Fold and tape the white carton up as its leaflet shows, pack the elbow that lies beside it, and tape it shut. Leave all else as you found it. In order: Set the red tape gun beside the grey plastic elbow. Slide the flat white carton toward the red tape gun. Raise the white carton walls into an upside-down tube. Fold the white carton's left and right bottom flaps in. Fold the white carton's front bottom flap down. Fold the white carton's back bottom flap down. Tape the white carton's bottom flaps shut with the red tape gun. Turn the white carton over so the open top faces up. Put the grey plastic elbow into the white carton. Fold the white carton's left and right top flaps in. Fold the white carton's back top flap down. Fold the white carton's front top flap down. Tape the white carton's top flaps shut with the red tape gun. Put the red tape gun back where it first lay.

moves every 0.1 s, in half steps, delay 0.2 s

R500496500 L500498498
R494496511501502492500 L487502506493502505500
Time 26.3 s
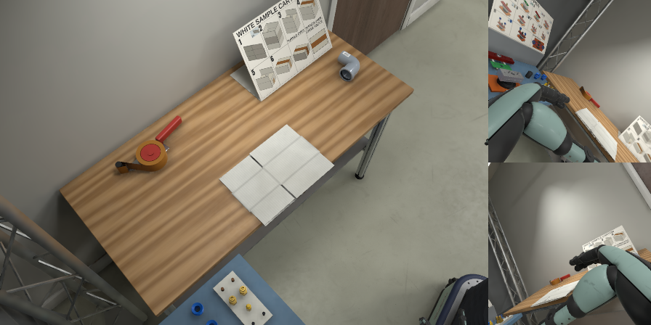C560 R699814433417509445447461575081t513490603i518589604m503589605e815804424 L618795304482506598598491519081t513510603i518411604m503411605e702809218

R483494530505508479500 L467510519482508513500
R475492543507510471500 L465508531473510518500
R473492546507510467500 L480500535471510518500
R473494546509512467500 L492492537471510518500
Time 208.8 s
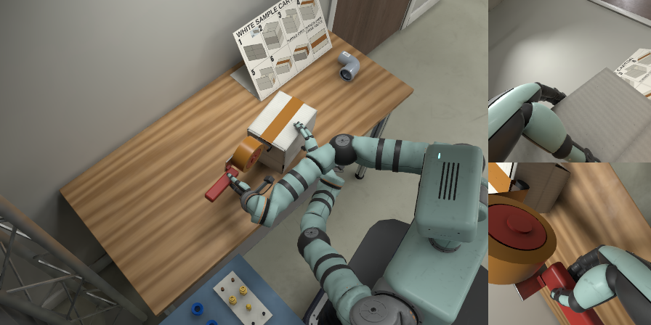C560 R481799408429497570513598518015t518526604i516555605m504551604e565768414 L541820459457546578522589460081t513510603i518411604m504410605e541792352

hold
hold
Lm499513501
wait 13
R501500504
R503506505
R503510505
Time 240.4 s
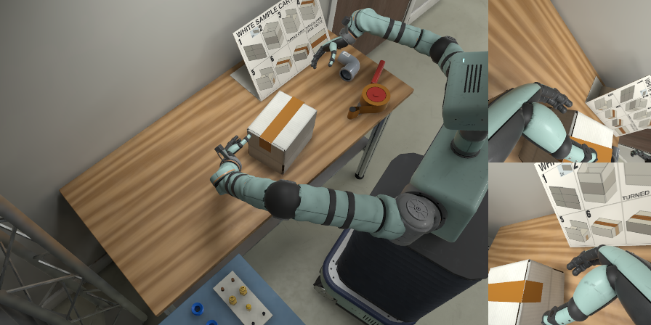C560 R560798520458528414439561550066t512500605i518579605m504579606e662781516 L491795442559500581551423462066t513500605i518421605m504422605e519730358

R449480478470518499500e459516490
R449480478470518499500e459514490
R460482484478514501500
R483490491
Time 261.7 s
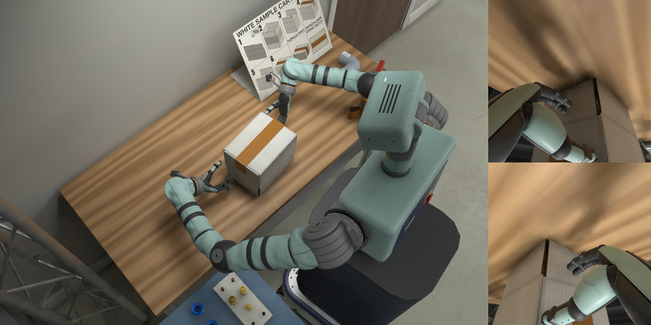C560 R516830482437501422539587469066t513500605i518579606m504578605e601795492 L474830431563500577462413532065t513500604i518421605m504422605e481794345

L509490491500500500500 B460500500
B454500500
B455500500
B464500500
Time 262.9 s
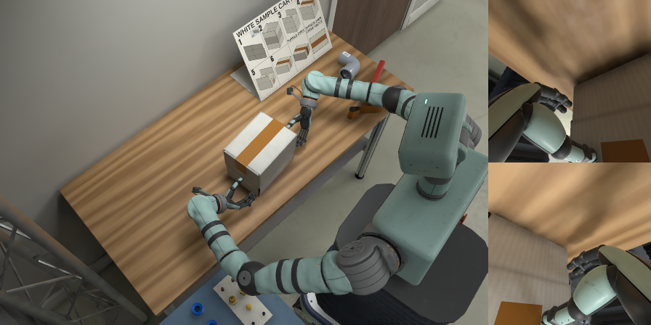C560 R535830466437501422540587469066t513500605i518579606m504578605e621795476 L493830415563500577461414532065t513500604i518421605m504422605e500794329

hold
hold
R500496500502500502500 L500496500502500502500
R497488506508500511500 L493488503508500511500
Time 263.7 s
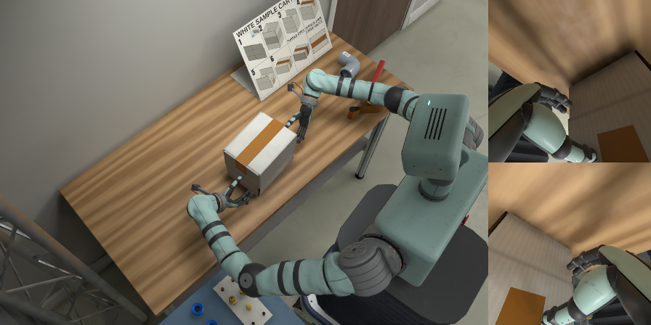C560 R533828468437501422530593477066t513500605i518579606m504578605e621795477 L491828417564501577471407525065t513500604i518421605m504422605e500794328

R485480518520502525500 L482480511522498526500
R485480516520502525500 L482478511520498525500
R485478516520500525500 L480478511520500525500
R485478516520500525500 L480480513521500523500
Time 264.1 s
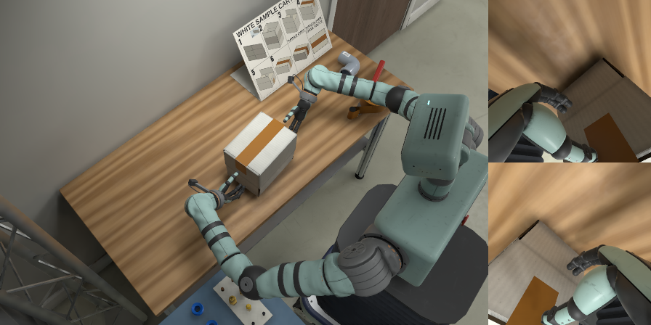C560 R529824472437501422511599492066t513500605i518579606m504578605e623795477 L486824419563500577490401509065t513500604i518421605m504422605e500795327

R485480516520502525500 L482480513521500523500
R485480516520502525500 L482480511522498526500
R485480516520500525500 L482480511522498526500
R485478516520500525500 L482478511521500523500
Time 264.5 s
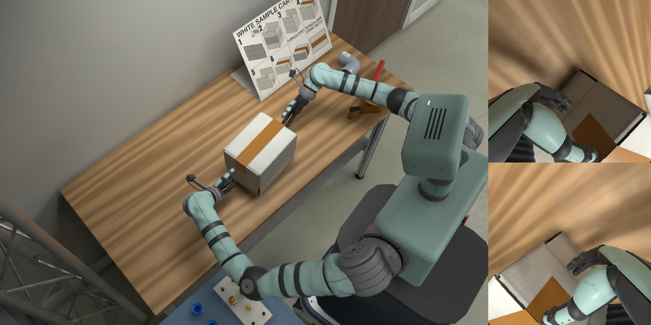C560 R526820476437501423492599508066t513500605i518579606m504578605e624797476 L482820422564501577509401494065t513500604i518421605m504422605e501796326

R485480516518500525500 L482480511521500523500
R490486511520500525500 L489486508522500526500
R495490503522502528500 L495490503522498526500
R498492502520502527500 L498492500522498526500
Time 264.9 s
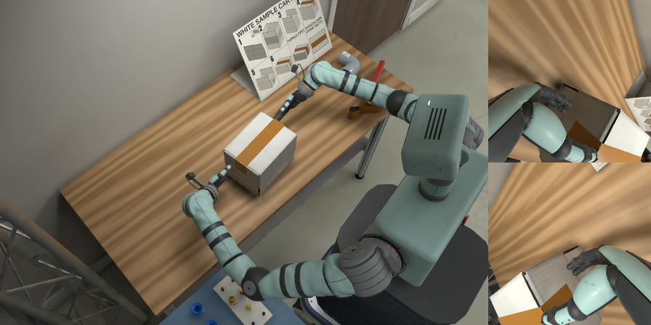C560 R522816480437500422473594522066t513500605i518579606m504578605e623798475 L477816425564500577528406478065t513500604i518421605m504422605e502797327

R500492502520500525500 L500492500522500526500
R500492500522500526500e502528476 L500492502522500526500e524528504
R498494500522502528500e500530474 L500494502522500526500
R498494502520502527500 L500494502522500526500
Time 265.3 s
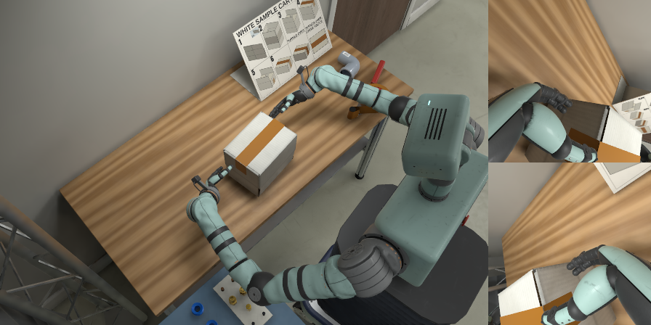C560 R521815481437501422455581537066t513500605i518579606m504578605e626803472 L476815426563500577545419463065t513500604i518421605m504422605e506802324

R500494502520500525500 L498492502522500526500
R500494500520500525500 L498494502522500526500
R498492500522500526500 L500492502522498526500
R498492502522500528500 L500494500521498523500
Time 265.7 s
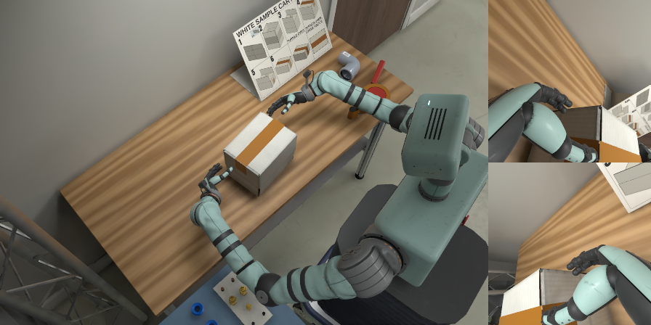C560 R521815481437500423440563549066t513500605i518579606m504578605e627808467 L476814426564501577560437451065t513500604i518421605m504422605e511808325

R498492502520500527500 L500492502522500526500
R498494500520500525500 L498492502522500526500
R498494502522502526500 L498494502522500526500
R498492502522500528500 L500494502522500526500
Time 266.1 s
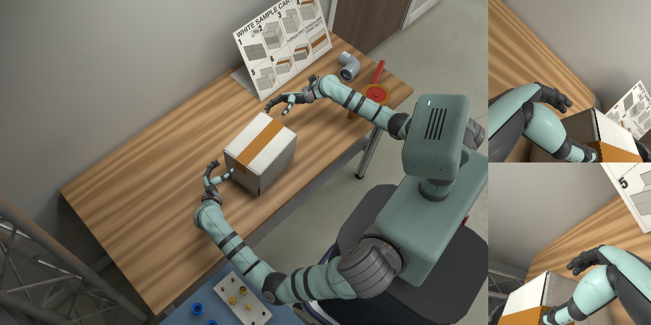C560 R520813482437500422429541557066t513500605i518579606m504578605e626812462 L475813427563500578571459442065t513500604i518421605m504422605e516812327

R500494500520500527500 L502494500522500526500
R505502495520500525500 L507500497522500526500
R508508487522500526500 L513508496522500526500
R509510483522500528500 L517512495522500526500
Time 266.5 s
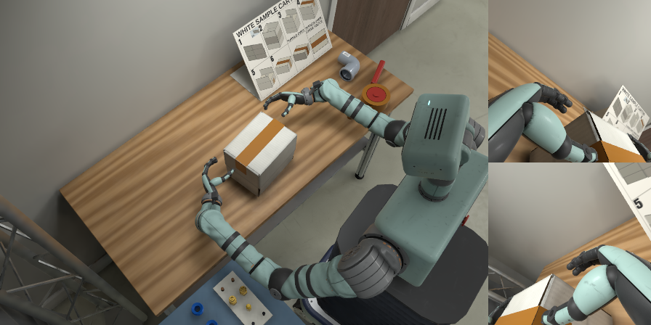C560 R519813482437500423424516562066t513500605i518579606m504578605e623816456 L475813427563500577576484438065t513500604i518421605m504422605e520815331

R511512483522500528500 L517512493522500528500
R510514485522500528500 L517512493522500528500
R508512485522500528500e488504486 L517512495522500526500e512504514
R508512485522500526500 L517514495522500526500e508502513
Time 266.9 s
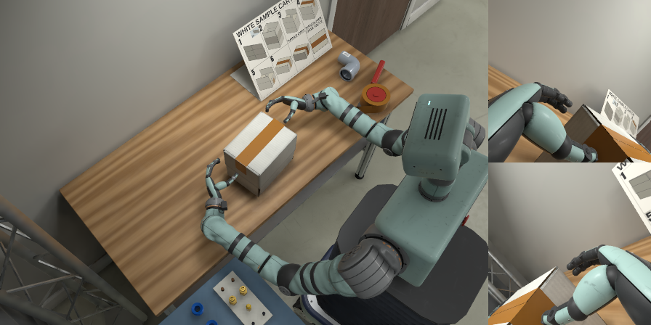C560 R521816479437500423423489563066t513500605i518579606m504578605e620819449 L478816426563500578577511437065t513500604i518421605m504422605e527819335

R510512485522500526500 L517514493522500528500
R510512485522500528500 L517512495522500528500
R508512485522500528500 L517510495522500526500
R508512485522500526500 L517512495522502526500
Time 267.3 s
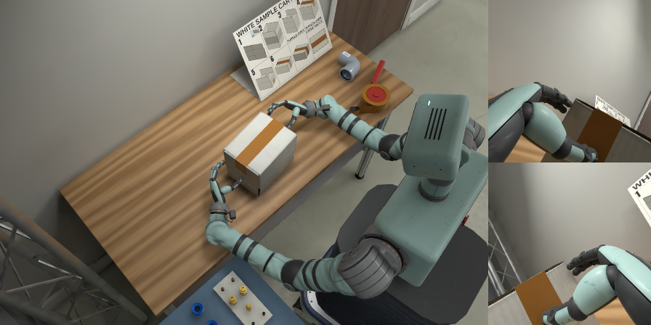C560 R523820476437500423428463559066t513500605i518579606m504578605e618820446 L481820425563500578572537442065t513500604i518421605m504422605e530820338

R508510485521500523500 L515512494520502525500
R505506491512500514500 L509504495512500516500
L505498497
hold
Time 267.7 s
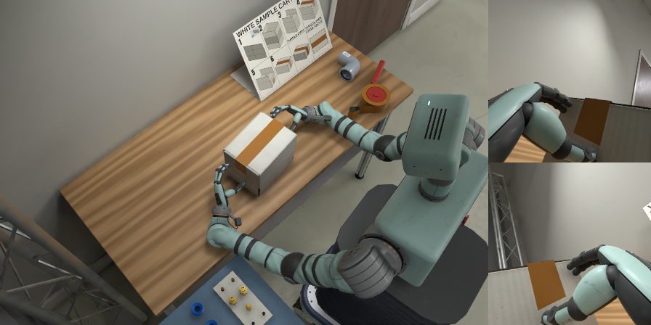C560 R524823474436500423437442552066t513500605i518579606m504578605e613819444 L484823424563500578563558449065t513500604i518421605m504422605e530819343

hold
R502496490 L513498506
R500496484 L522498512
R500496486 L521496511
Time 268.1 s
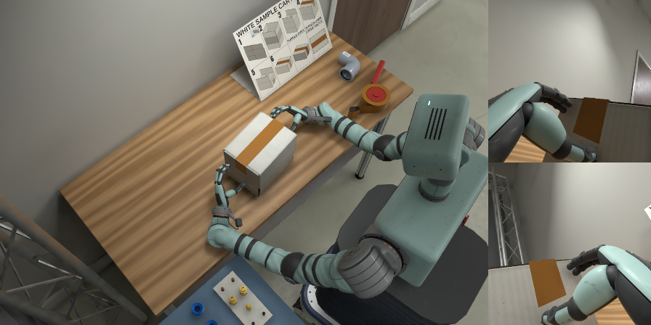C560 R524823473436500423438441552066t513500605i518579606m504578605e613819444 L485823424563500578563559449065t513500604i518421605m504422605e530819343

R498496490 L513496508
R495498491 L507496505
R495498491 L507496507
R496496489502498500500 L509496507m500499500
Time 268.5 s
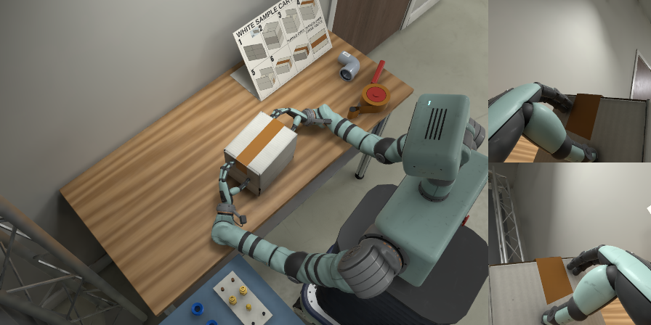C560 R524823471436500423438442552066t513500605i518579606m504579605e613820442 L488823426563500578563559449066t513500604i518421605m504422605e533820344

hold
R496486489 L509486505
R496474489m500499501 L509474505t499499500m499498501
R496470489 L509470505
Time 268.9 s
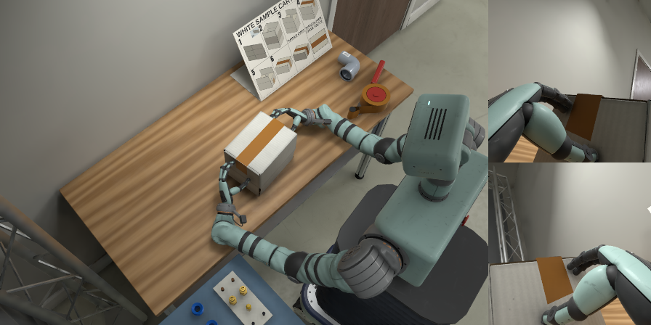C560 R524823471436500423438441552066t513500605i517579606m504579605e613820442 L488823426563500578563559449066t513501604i518421605m504422604e533820344

R496472489 L509472505t500499501
R495482491 L509480507m500498502
R495492491t500500499i501500499 Lm500497502
R496496489m500499501 L509496507t501498500
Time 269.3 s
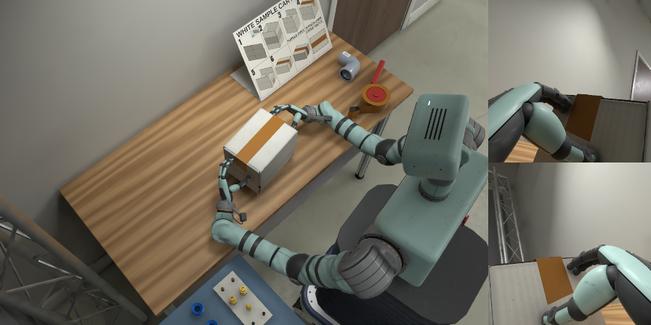C560 R524817471436500423438441552067t513500605i517579606m504579605e614821441 L488817426563500578563559449066t512501604i518421605m503423605e534821343

Rm500499502
R496494489498498498500 L509494507498502498500m500497501
R488488496490498488500i499500501 L502488512492502489500t501499500m500497501
R482482501483496479500t500500501 L495482519483502479500
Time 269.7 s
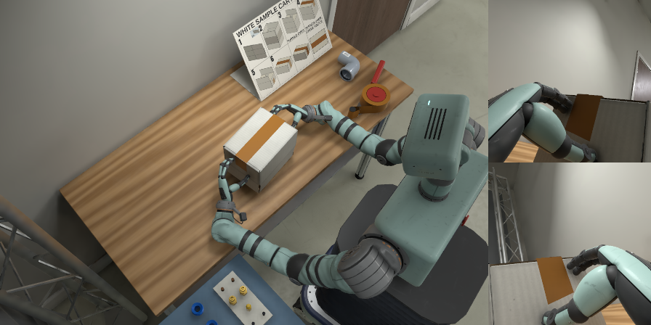C560 R524817471436500424438441552067t512500604i518578605m503579605e614821441 L488817426562500578563558449066t512500605i518421605m503422605e535821343

R477480503480496475500 L491478521478502474500t501500500m500497501
R477478503478496472500e514494526 L491478521476502474500e478494482
R477476503478496472500m500497501e520490538 L493478521478502472500t502500500e473492480
R479478503478498472500 L493478521478502472500e472488486
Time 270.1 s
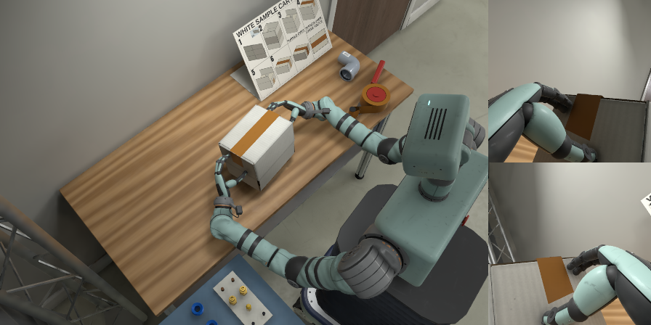C560 R521814473436499423430460559067t512500604i517579606m503580605e616821442 L485814429563500578571540443066t512499605i518421605m504421605e533821341

R479484503478498472500 L493480521476502472500
R479486503478496472500e498484528 L493486519476502472500
R480490499478496472500 L495490517478502474500
R484494498476496472500 L498494516478502474500
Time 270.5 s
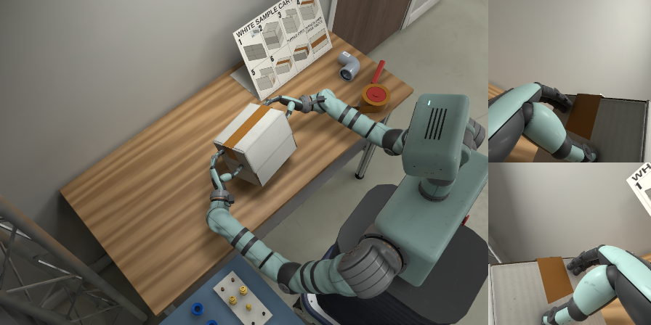C560 R517811477435500424424486564067t513500605i517578606m503580605e621819450 L481811432563500578577514438066t513499604i518421605m504421605e527819336

R489494494476496472500m501496502 L504496513478502472500m500497500
R494494489478498474500 L509496509478502472500t501501500
R496496487478496474500 L509494505476502472500
R496496487476496472500m501496501 L509494505476502472500m499497501
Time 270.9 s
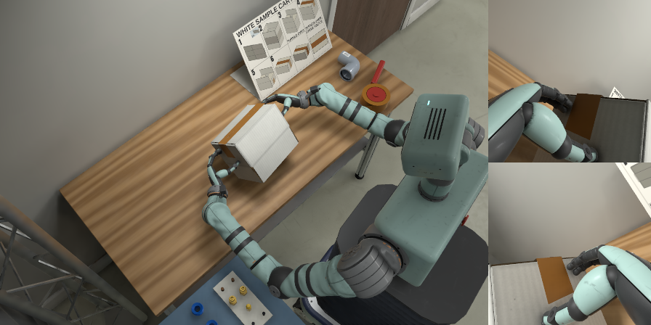C560 R515810478435500424424514564067t512500605i517578606m503580605e623815457 L479810433563500578577487438066t513500604i518421605m504421605e521816332

R496496487476496472500 L509496507478502472500
R496494489476496474500 L509496507478502472500
R496494489476496474500m500495501 L511496508476502472500
R496494489476496474500 L511496506476502472500t501500500
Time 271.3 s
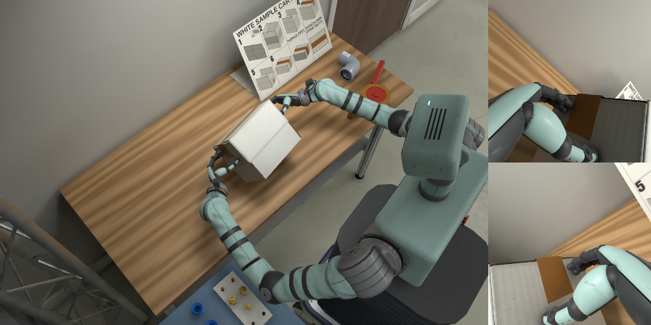C560 R515811478435501424430540559067t513500605i517578606m504580606e626811464 L479810433563500578572461442066t513500604i518421605m503422605e514811327

R496494487476496474500 L509496505478502472500
R496494487476498474500t500501500 L509496507478500472500
R496494487476498474500m500495501 L509494507478502472500
R496494487476496474500 L511496506478502472500
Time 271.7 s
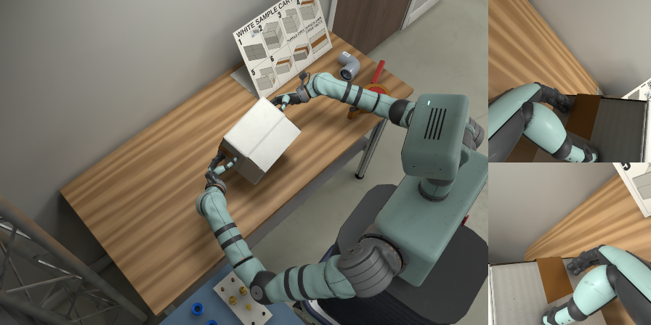C560 R515811478436501424441563550067t513500605i517578606m503579605e626805470 L479810433563500578561437451066t513500604i518421605m503422605e508804326

R500496486476496474500 L516500502478502472500t500500501
R505500481476498474500 L518502499478502472500m500497502
R510506475476498474500 L525506494476500472500
R514510472474498474500 L530512490476500470500
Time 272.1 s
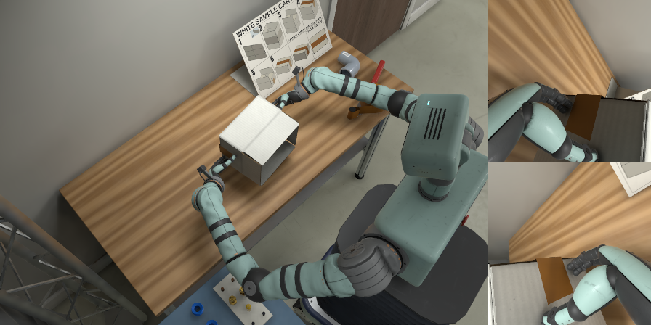C560 R516811478436502423456581538067t512499605i517578606m503579605e625799475 L479811433563500578546419463066t513500605i518421605m503422605e503798326

R517510470473498476500m501495501 L532512489478502470500
R517510470475498476500t501502500 L532512489478502472500
R517512470476498474500t500501500m501495501 L532514489478502472500t500500499
R517512470474498474500 L532514489478502470500m500496500
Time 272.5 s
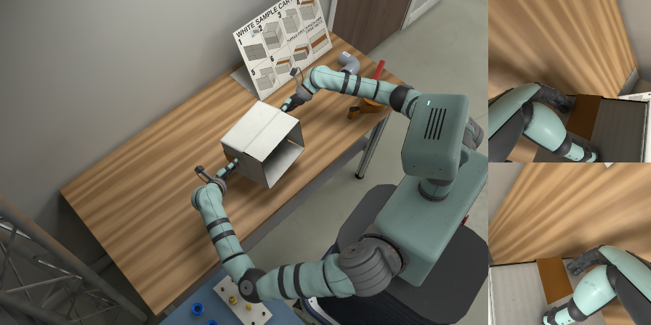C560 R520815474436501423475594523066t512500605i517578606m503579605e626795478 L484814429563501578527406479066t513500605i518421605m503421606e500795325

R517510470473498476500 L532514489478500470500
R517510470473498476500 L532514489478500472500
R517512470473498476500 L532514489478502472500
R516512472474500474500m500495501 L532514489478502472500m499497501
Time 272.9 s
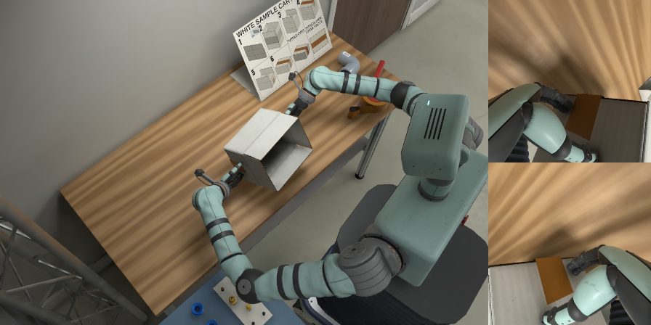C560 R525819470436502423495600506066t513500604i517578606m504579605e626793479 L489818425563501578506400496066t512500604i518421605m504421605e499792324

R517510470474500474500 L530514488478500470500
R517510470473500476500t501500500 L530514488478500470500
R516510472473500476500 L532512489478500472500
R514512472475500476500 L532512489478502472500m500498501
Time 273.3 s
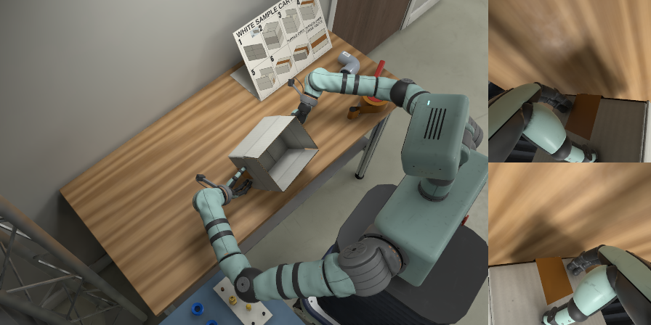C560 R530823466437502423517598489066t512500604i517578606m504578605e626791480 L493822421563500578485402513066t513500604i518421605m503421605e498791324

R514512472475500476500 L532514489478502470500
R516514472474502474500t499500500m499496502 L532516489478500470500
R514516474474502474500 L530518490478500472500
R510516477473502476500 L525520494478500472500
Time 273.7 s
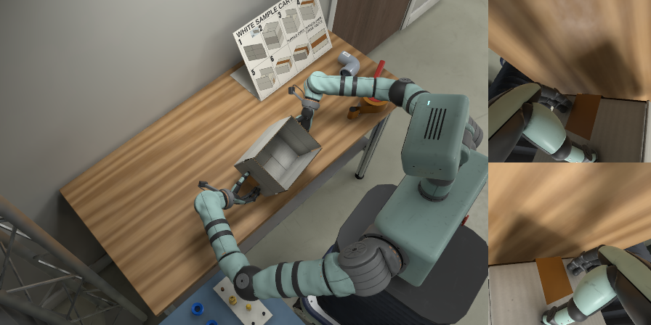C560 R535827462437502422536589473066t513500604i517578606m504578605e625791480 L498826417563500577465411529067t513500604i518421605m503421605e498790325

R501516482473502476500 L518520501478500472500
R496518487474502474500m500496502 L511520506478500472500
R491518491476502474500e448516472 L509520507478500470500m500498501e520518556
R491516491477502476500e450528460 L509516507480498473500t500499501e530530555
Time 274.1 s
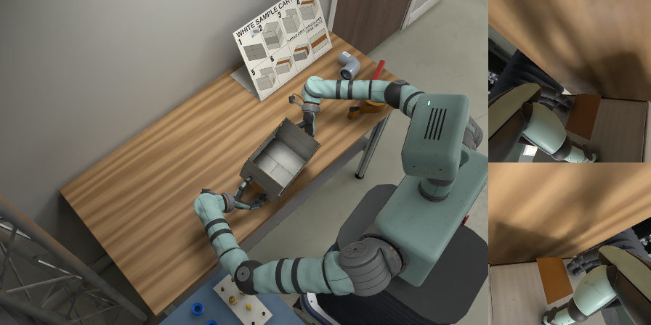C560 R538831460437501422554573458066t512500604i517578606m503579605e621791479 L501831415564501577448427544067t513500604i518421605m503421605e498791329

R494510489484504485500m501496501e466524468 L511510508488498484500e524524538
hold
L511496508500498498500
L511494508m500499501
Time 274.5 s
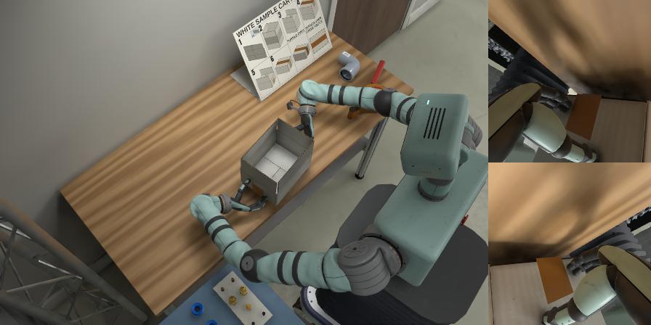C560 R538835460438501422564559450066t512500604i517578606m503579606e613795474 L501835415564501577438441552066t513500605i518421605m503421605e502795338

Rm500496501
B500499500
Lt499499499 B500498500
Rm500496500 B501496501
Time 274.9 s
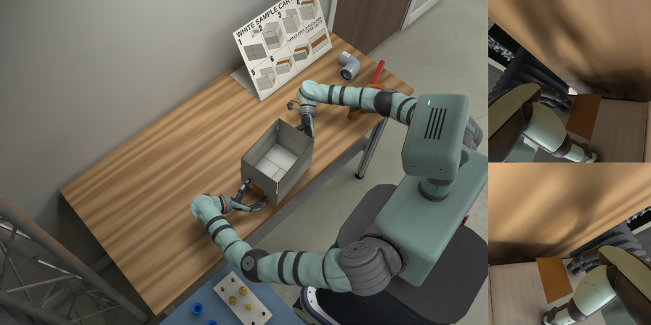C560 R538835460438501422564559450066t512500604i517578606m504579605e612795473 L501835415564501577438441552066t513500605i518421605m504421605e502795338

Rt501500500 B502495502
Rm500496501 Lm499499501 B502494502
B502493501
Rt500501500 B503492502
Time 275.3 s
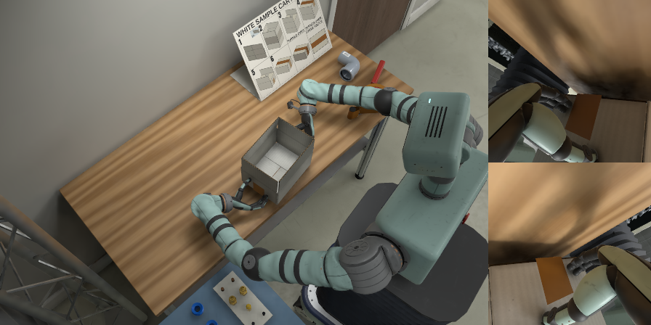C560 R538835461438501422564559450067t513499604i517578606m504578605e613795475 L502835416563501577437441552067t513500604i518421605m504421605e503795339

Ri501500499 B503491502
B503490502
Lt499499501m500500501 B503490502
Ri500501500m500497502 B503490502
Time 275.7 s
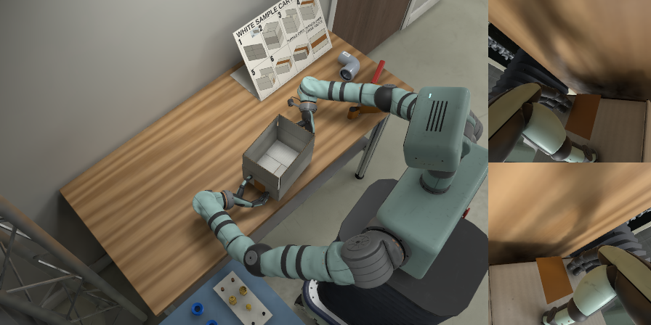C560 R539835464438501421564559451066t513500604i518578605m504578605e614795478 L503835420563501578437441551067t513500604i518421605m503421605e504795342

B503491502
B503492502
B503492502
Rt500501501 B502493502
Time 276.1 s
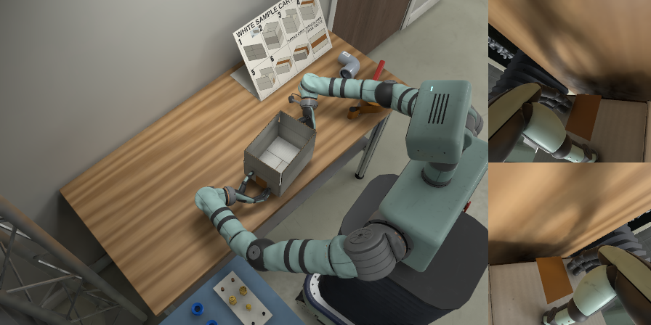C560 R540835468439501421564559451067t513500604i518579605m504579605e615795482 L504835423562501578437441551067t513501605i518421605m503421605e506795346

Lt499498500 B502494501
Lm501499502 B502496501
Rt500501500 B501497501
hold
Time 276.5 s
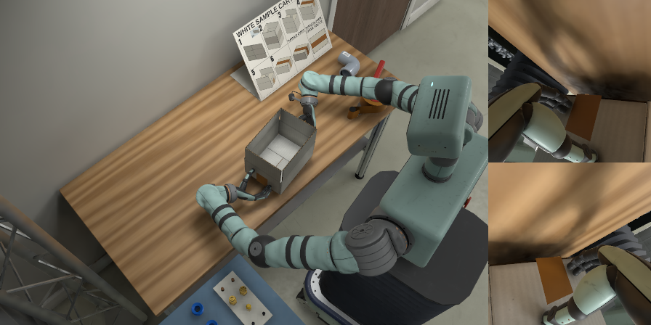C560 R541835471439501421564559451066t513500605i518579605m504579605e615795485 L505835425562501579437441550067t513501605i518421605m503421605e507795348

hold
Rm499497502 Lm500500501 B500499500
B501497501
B502495501
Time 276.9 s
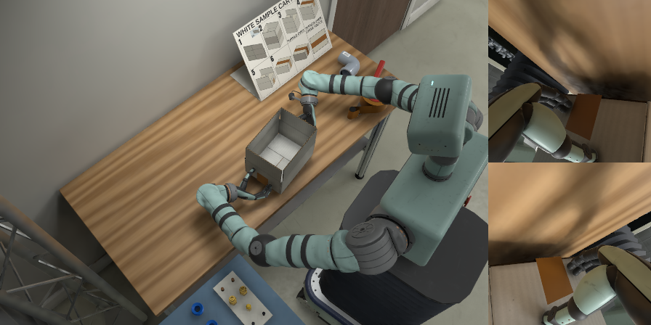C560 R541835471439501420565559452066t512500605i518579605m504579605e615795486 L505835426562501578437441551066t513500605i518421605m504421606e508795349

Lm499500501 B502494501
Rt501500499 B502493502
Rm500496501 Lm500501501 B503492502
Lm500501501 B503491502
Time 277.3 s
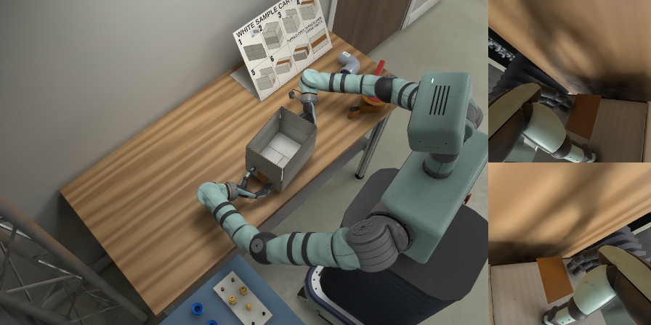C560 R541835473440501420565559452066t512501605i518579605m503579606e615795488 L505835428562501579436442551066t513500605i518421605m503421605e508795351

Rt500499500 B503491502
B503490502
B503490502
B503491502
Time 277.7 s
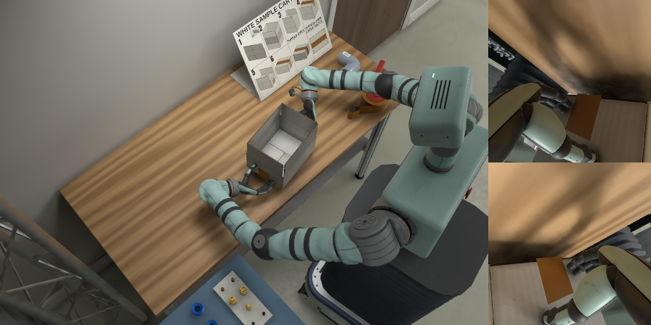C560 R542835476440501420565559452066t513500604i518579605m503579605e616795492 L507835431561501579436441550067t513500605i518421605m503421605e510795354

Lt500498499 B503491502
B502492502
Rm501497501 B502493502
Lt499498500 B502494502
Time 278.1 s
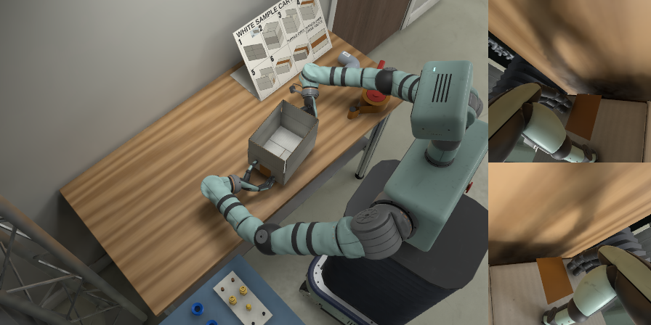C560 R543835480441501419566559453066t513500604i518579605m503579605e617795496 L508835434561501579436441550067t513500604i518421605m503421605e511795357

B502495501
Lt499499501
Lm500501501 B500499500
B500499500
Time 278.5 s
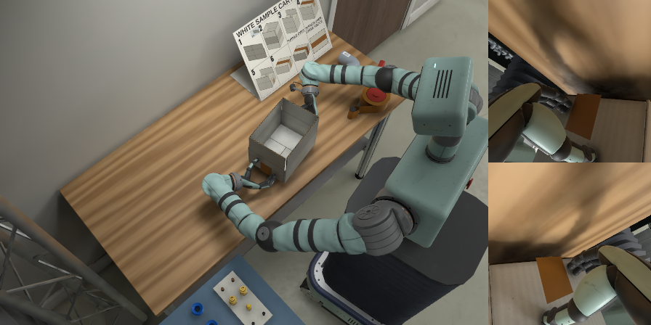C560 R543835482441501419566559453067t513500604i518579605m504579605e617795499 L508835436560501580436441549066t513499604i518421605m503421605e513795359

L509494505 B501498501
Rt500500501 B501497501
Rm499497502 B501495501
Lt500499500 B502494501
